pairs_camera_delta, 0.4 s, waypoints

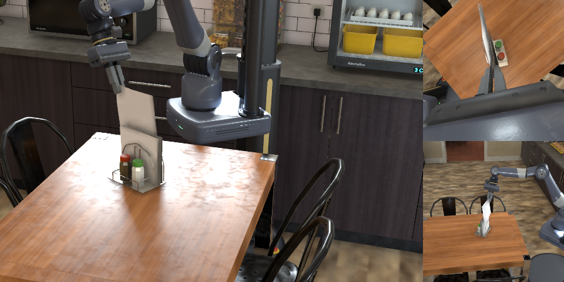R -249 -141 1863, 29 96 2, -63 21 -75, 7. Camera 846, 3 -92 -39

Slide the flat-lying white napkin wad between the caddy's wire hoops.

position x=+3 y=+55 z=+30 rotation rx=-0.5 ry=+0.1 rz=-0.1 grip=-1
